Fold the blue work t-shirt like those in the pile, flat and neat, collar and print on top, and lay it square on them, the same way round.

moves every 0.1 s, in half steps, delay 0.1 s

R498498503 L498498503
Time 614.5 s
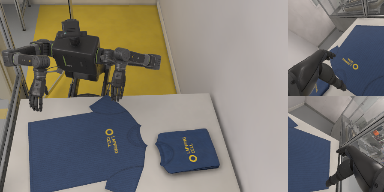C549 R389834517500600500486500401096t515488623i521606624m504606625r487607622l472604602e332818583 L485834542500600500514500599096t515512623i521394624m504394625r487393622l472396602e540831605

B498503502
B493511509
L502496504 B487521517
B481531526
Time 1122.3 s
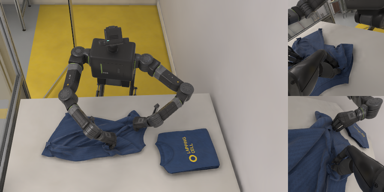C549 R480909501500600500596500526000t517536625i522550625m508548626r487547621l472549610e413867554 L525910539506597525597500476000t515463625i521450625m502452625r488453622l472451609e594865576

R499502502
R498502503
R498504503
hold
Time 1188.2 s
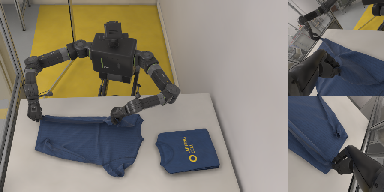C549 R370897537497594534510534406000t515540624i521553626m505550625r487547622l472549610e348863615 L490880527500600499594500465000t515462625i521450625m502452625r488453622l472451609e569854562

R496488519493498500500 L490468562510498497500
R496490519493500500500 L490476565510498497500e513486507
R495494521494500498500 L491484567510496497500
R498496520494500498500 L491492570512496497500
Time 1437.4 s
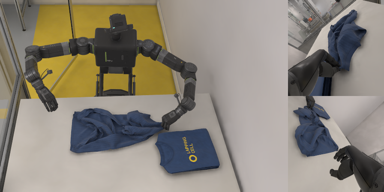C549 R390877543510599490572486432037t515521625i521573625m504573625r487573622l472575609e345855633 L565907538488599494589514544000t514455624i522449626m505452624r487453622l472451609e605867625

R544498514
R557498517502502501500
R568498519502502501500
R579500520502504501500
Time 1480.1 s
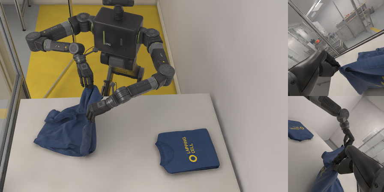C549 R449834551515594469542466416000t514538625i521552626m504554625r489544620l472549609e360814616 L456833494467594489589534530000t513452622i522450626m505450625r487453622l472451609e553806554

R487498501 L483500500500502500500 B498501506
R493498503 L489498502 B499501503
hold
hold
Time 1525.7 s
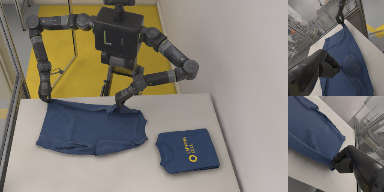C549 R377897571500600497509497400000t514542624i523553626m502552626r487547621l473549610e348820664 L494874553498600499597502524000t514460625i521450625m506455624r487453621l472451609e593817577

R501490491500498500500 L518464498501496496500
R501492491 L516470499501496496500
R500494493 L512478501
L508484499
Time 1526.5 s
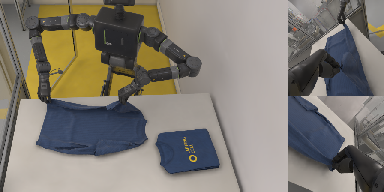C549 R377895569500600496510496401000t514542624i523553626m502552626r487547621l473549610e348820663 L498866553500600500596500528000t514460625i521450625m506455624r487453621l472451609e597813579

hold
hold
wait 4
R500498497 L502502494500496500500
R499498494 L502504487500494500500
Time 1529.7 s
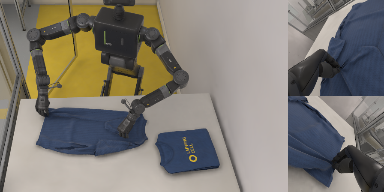C549 R376906550500600497503497400000t514542624i523552626m502552626r487547621l473549610e352831646 L499905517500600500566500575000t514460625i521450625m506455624r487453621l472451609e581831571

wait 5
L500498503
hold
R500498503
hold
hold
R501498498502500501500 L503500500501500498500
R501500496504500501500 L502502497502500497500
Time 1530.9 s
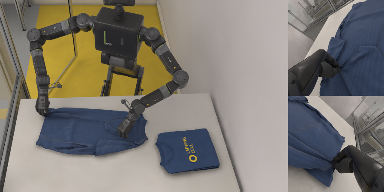C549 R376906550500600497503497400000t514542624i523552626m502552626r487547621l473549610e352831646 L499905517500600500566500575000t514460625i521450625m506455624r487453621l472451609e581832571

R499504492507500500500 L503506492502500497500
R497506490507500500500 L503508490505500496500
R498506489507502500500 L504508491505500496500
R498506489510502500500 L504508491504500495500
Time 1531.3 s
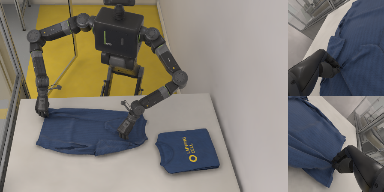C549 R376907549500600501503501400000t514542624i523552626m502552626r487547621l473549610e352832643 L499907516502600502566497575000t514460625i521450626m506455624r487453621l472451609e579832569

R500504490509500501500 L503506492502500497500
R500502493507500500500 L502504494502500497500
R500500497
L502500501
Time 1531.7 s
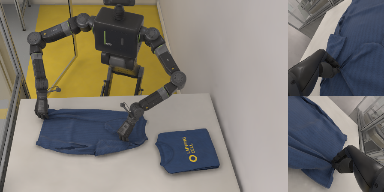C549 R375908546500600507502507400000t514542624i523552626m502552626r487547621l473549610e354832639 L500908514505600505566493575000t514460625i521450626m506455624r487453621l472451609e577832568

hold
hold
R502498501
Rt505532484i496482492m503490495r500501501l499501500 Lt505468484i497519491m499506496r500499500l500499500
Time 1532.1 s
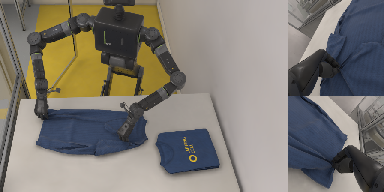C549 R375908546500600507502507400000t514542624i523553626m502552626r487547621l473549610e354832639 L500908514505600505566493575000t514460625i521450626m506455624r487453621l472451609e577832568

Rt503516492i497493496m502499497r499508501l499505500 Lt503481491i499508496m499498499r499493501l499495500
Rt501494499i498508499m501510499r500513501l498519501 Lt501501498i499492500m499485501r499485501l499487501
Rt500482500i498516500m500512499r500516500l499518500 Lt501513500i499486500m500484502r500483500l499485500
Rt500479501i499516500m500514500r501511500l501514499 Lt502515501i499486499m500490501l500490500
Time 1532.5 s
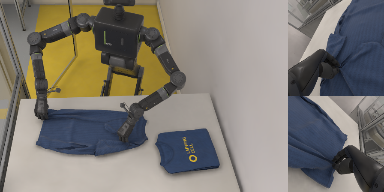C549 R375908546500600507502507400002t515541623i522557625m504558625r487557622l471561610e354832639 L500908514505600505566493575000t514459623i521445626m504446624r487443622l472442610e577832568

Rt500485501i499510500r500508499l501506499 Lm500491501l501494499
Rt500495500i500503499r500506500l501504500 Lt500504501i500497500l501496500
Rt500501500r500504500
Rt500501500i500499500 Lt500499500i500501500
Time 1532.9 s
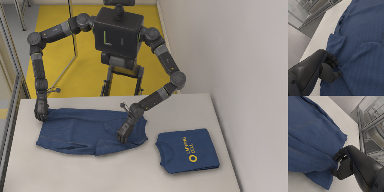C549 R375908546500600507502507400031t515523624i521570625m504569625r487568622l472571609e354832639 L500908514505600505566493575023t515473625i521434625m504435626r487434622l473433609e577832568

Li500501500
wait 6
R502492501 L502492501
R500484500497500500500 L500484500499502502500
R500472500 L500472500
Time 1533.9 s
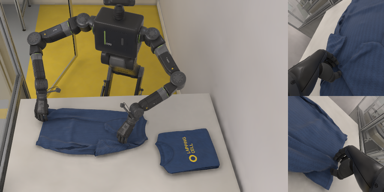C549 R375908546500600507502507400030t515524624i521569625m504570625r488569622l472572610e354832639 L500908514505600505566493575022t515472624i521435625m504434626r487434622l473432610e577832568

R500464500496500499500 L500464500498500503500e508480499
R500458497496500499500 L501460498498500503500
R500458497496500499500 L500458497496500505500
R500458497494500501500 L500460497
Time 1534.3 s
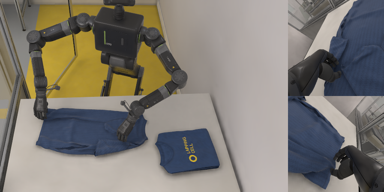C549 R375902546500600504502504400030t515524624i521569625m504570625r488569622l472572610e353830640 L499902513503600504567495574022t515472624i521435625m504434626r487434622l473432610e579829568

R501458498 L500458497498500503500
R501458498497498500500 L500458500496500502500
R501460498496498499500 L500460500496500502500
R498468499 L500468500498500503500
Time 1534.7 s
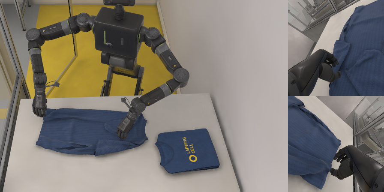C549 R375894545500600502502502400030t515524624i521569625m504570625r488569622l472572610e352827642 L499894512501600502567498574022t515472624i521435625m504434626r487434622l473432610e581826569

R500478500 L500478500
R502488501 L502488501
hold
hold
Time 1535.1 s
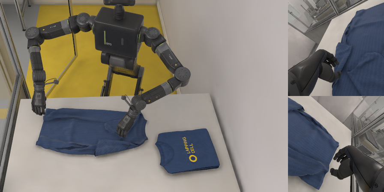C549 R375890544500600500503500400030t515524624i521569625m504570625r488569622l472572610e351826643 L499890512500600501567500574022t515472624i521435625m504434626r487434622l473432610e582824569

hold
R505492496t500503500i500497500m500497500r500497500l500497500 L499494502500504500500t500503500i500497500m500498500r500497500l500497500
R510486490499502502500t500504499i500498500m500499500 L496488502499506502500m500497500
R518478481t501512497i500495498m500497499 L492480501499510502500
R522474476498504499500t500502500i500499500m500499500 L489472502499514502500
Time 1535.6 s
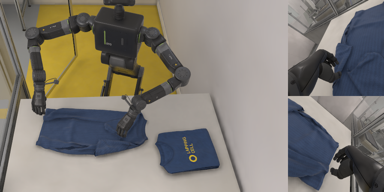C549 R375889543500600500502500400026t515526624i521567625m504568625r488567622l472569610e351826642 L498889512500600500568500573026t515474624i521433625m504433626r487432622l473430610e582824569

R528466468498504499500t500506499i500497500m500498500e508492469 L486466502500518500500
R531460463t501510497i500494499m500497499 L485462504500522500500
R538454458499504502500t500496501i500501500m500500501 L482456502499526502500
R540454455499506502500t499492502m500501501 L482452502499528502500
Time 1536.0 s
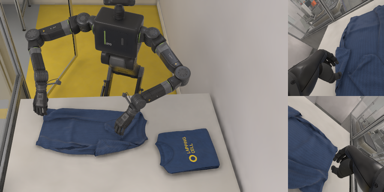C549 R380882537500600499500499400014t516535622i521563625m504566625r488567622l472569610e353825635 L496883512499600500577500564028t515475624i521432625m504431626r487431622l473430609e581821568

R541450453 L480452503499528502500
R541450453498504499500 L479450505499528502500e485478487
R541450453498506499500 L478452504500528500500
R541450453497506500500 L479450502500528500500
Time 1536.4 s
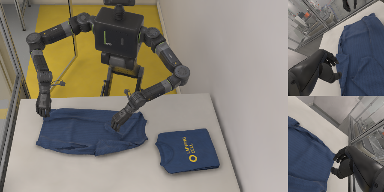C549 R388873528500600498497498400023t515528624i521566625m504566626r488567622l472569610e357824625 L492874513498600500588502548028t515475624i521432625m504431626r487431622l473430609e579818566

R541450453499506502500 L479450502499528502500
R542450452 L480450503499528502500
R541452453499504502500 L480452503499526502500
R541450453497504500500 L479452505500526500500
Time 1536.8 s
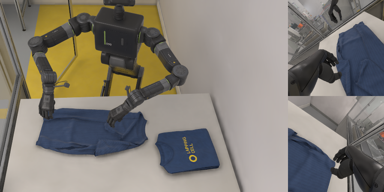C549 R396864518500600498493498400023t515528624i521566625m504566626r488567622l472569610e363822614 L487864512498600499595502530028t515475624i521432625m504431626r487431622l473430609e575815563

R541450453497506500500e540472448 L479452505500528500500
R540450455497506500500 L478452504500528500500
R539452457 L480452503499526502500
R537456460498504499500 L480456503499524502500
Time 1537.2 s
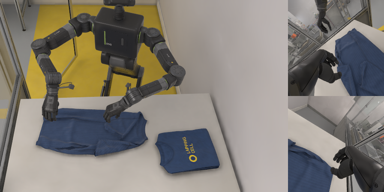C549 R404855508499600497489497401024t515528624i521566625m504566626r488567622l472569610e371817604 L483855513497600500599503512028t515475624i521432625m504431626r487431622l473430609e570813560

R529462467498504499500 L485464504500520500500
R524470473 L488470503500516500500
R518476481499502502500 L490476503500512500500
R514482488 L493482503500510500500
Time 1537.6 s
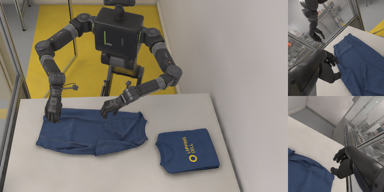C549 R411847500500600496487496401024t515528624i521566625m504566626r488567622l472569610e379813597 L480848513497600500600503497028t515475624i521432625m504431626r487431622l473430609e564811558

R506488495
hold
hold
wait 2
R499500502
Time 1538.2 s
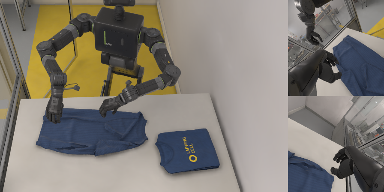C549 R412845498499600496487496401024t515528624i521566625m504566626r488567622l472569610e382812595 L479846513497600500600503493028t515475624i521432625m504431626r487431622l473430609e562810557

R498500503
hold
hold
hold
B501500501
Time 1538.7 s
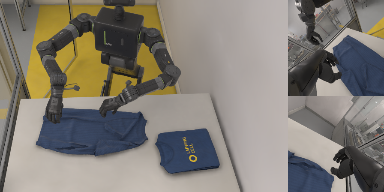C549 R412846498499600496487496401024t515528624i521566625m504566626r488567622l472569610e381812595 L479846513497600500600503493028t515475624i521432625m504431626r487431622l473430609e563810557

B507497506
B517494514
L495500496 B523492518
B520493515
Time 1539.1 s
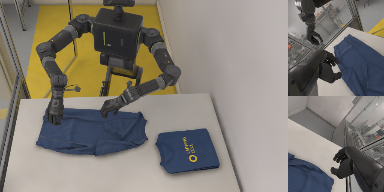C549 R414845493499600496489495401024t515528624i521566625m504566626r488567622l472569610e381812590 L481845510496600500600503496028t515475624i521432625m504431626r487431622l473430609e562810556

hold
hold
hold
hold
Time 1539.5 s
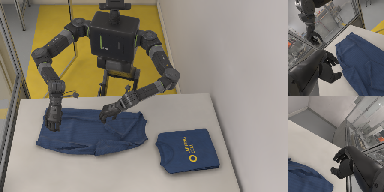C549 R414846487499600496491496400024t515528624i521566625m504566626r488567622l472569610e379812583 L480846505497600500600503498028t515475624i521432625m504431626r487431622l473430609e562810553

hold
hold
hold
hold
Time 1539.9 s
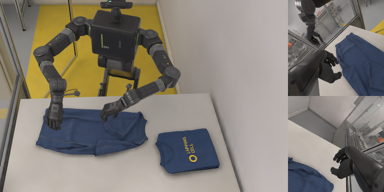C549 R415846487499600496491496400024t515528624i521566625m504566626r488567622l472569610e380812583 L480846505497600500600503498028t515475624i521432625m504431626r487431622l473430609e562810554

hold
hold
hold
R500500500 L499500502
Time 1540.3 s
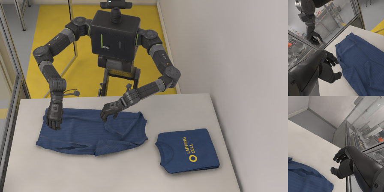C549 R414845488499600496491496400024t515528624i521566625m504566626r488567622l472569610e379812583 L480846506497600500600503497028t515475624i521432625m504431626r487431622l473430609e562810554

R500508500e505518496 L499506502e492522497
R499518502e506542495 L499518502e491548496
R500532503e507562493 L500532503e489568495
R500542503e507572493 L500542503e489576495
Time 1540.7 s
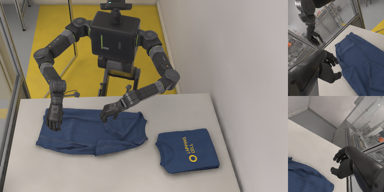C549 R414848488499600496491496400024t515528624i521566625m504566626r488567622l472569610e380815582 L480849505497600500600503498028t515475624i521432625m504431626r487431622l473430609e561815553

R500552503500500500500e507576493 L499552502500500500500e489580495
R499556502e505574494 L499556502e489578495
R499550502e505568494 L499550502e492572494
R499540502500500500500e503558492 L500540503e495562494
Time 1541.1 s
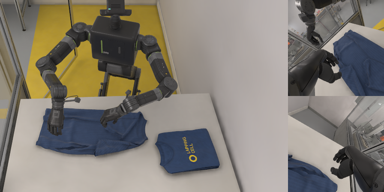C549 R414859487499600496491496400024t515528624i521566625m504566626r488567622l472569610e381830582 L480859505497600500600503498028t515475624i521432625m504431626r487431622l473430609e560830553

R500540503e503558492 L500540503e495558494
R500538503e501554491 L500538503e496554492
R500540503e501556491 L499540502e494556491
R500538500e500556490 L500538500e494556491
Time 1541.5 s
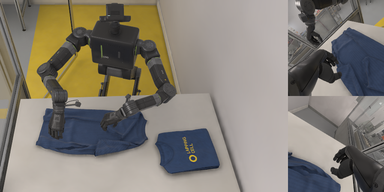C549 R414868488500600497491497400024t515528624i521566625m504566626r488567622l472569610e381842580 L480868505497600500600503498028t515475624i521432625m504431626r487431622l473430609e559842552

R500542500e500558490 L500542500e494558491
R500540503e500558490 L500540503e495558489
R500540503e500560490 L500540503e495558489
R499540502e501560488 L500540503501500498500e495558489
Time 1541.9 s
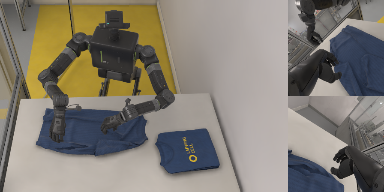C549 R414876487500600496491496400024t515528624i521566625m504566626r488567622l472569610e380854579 L480876505497600500600503498028t515475624i521432625m504431626r487431622l473430609e559854550

R500540503e499560487 L500538503e497558488
R500540503e499562487 L499540502e497562488
R500540503e501564486 L500540503e497564488
R500538503e503568485 L500540503e497566488
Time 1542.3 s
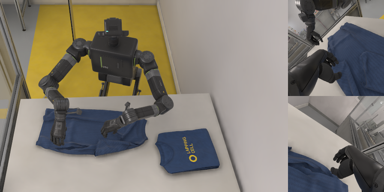C549 R414885487499600496491496400024t515528624i521566625m504566626r488567622l472569610e380866577 L480885505497600501600503498028t515475624i521432625m504431626r487431622l473430609e559866548

R500532503e503566482 L499532504499500502500e495562486
R499520504e504556481 L499520504e495556484
Re508538486 Le491536489
R500496503
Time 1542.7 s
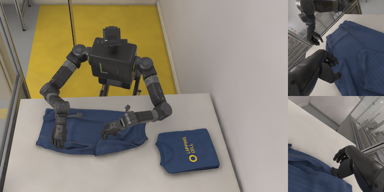C549 R414891488500600497491497400024t515528624i521566625m504566626r488567622l472569610e380879574 L480891505497600500600503498028t515475624i521432625m504431626r487431622l473430609e558878545

hold
hold
R499502502500500500500
hold
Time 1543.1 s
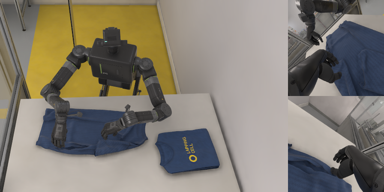C549 R415890488499600496491496400024t515528624i521566625m504566626r488567622l472569610e381881573 L480890506497600500600503498028t515475624i521432625m504431626r487431622l473430609e558880545

R499500502
Le513480499
Le527460497
L500496503e531448498
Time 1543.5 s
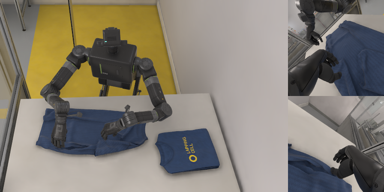C549 R414890488499600496491496400024t515528624i521566625m504566626r488567622l472569610e381881573 L480891506497600500600503497028t515475624i521432625m504431626r487431622l473430609e559879545

Le528448498
Le524448500
Le522448501
Le518448503
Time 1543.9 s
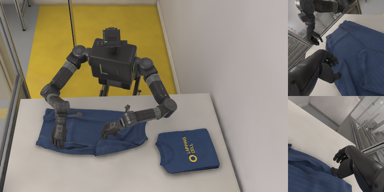C549 R414890488499600496491496400024t515528624i521566625m504566626r488567622l472569610e380881573 L480891506497600500600503497028t515475624i521432625m504431626r487431622l473430609e565868545

Le513448502
Le510452503
hold
hold
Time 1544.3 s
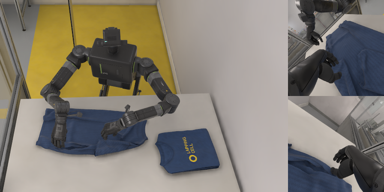C549 R414890488499600496491496400024t515528624i521566625m504566626r488567622l472569610e380881573 L480891506497600500600503498028t515475624i521432625m504431626r487431622l473430609e568858545

hold
hold
Re484480501
Re472462504
Re466452505
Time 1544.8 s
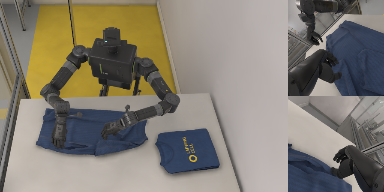C549 R415891488499600496491496400024t515528624i521566625m504566626r488567622l472569610e380880573 L480891506497600500600503498028t515475624i521432625m504431626r487431622l473430609e568857545

Re471452506
Re474450506
Re476448505
Re484458505
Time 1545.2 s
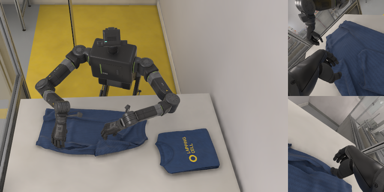C549 R414890488499600496491496400024t515528624i521566625m504566626r488567622l472569610e373870575 L480891506497600500600503498028t515475624i521432625m504431626r487431622l473430609e568857545

hold
hold
hold
hold
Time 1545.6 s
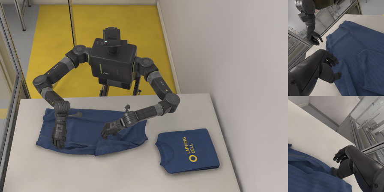C549 R414890488499600496491496400024t515528624i521566625m504566626r488567622l472569610e371864575 L480891506497600500600503498028t515475624i521432625m504431626r487431622l473430609e568857545

hold
R504504501 L492502501
R507510500 L484506501498502499500
R512520497503500500500 L473514500
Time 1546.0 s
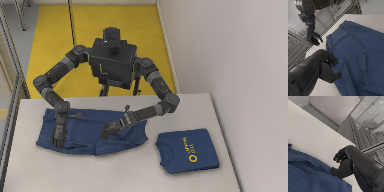C549 R415891488499600496491496400024t515528624i521566625m504566626r488567622l472569610e371865575 L479891506497600500600503498028t515475624i521432625m504431626r487431622l473430609e568857545

R514524495 L466520500498504499500
R514530495503502500500 L464526501
R511532495503502500500 L469528502498504499500
R507532497503502500500 L477528501
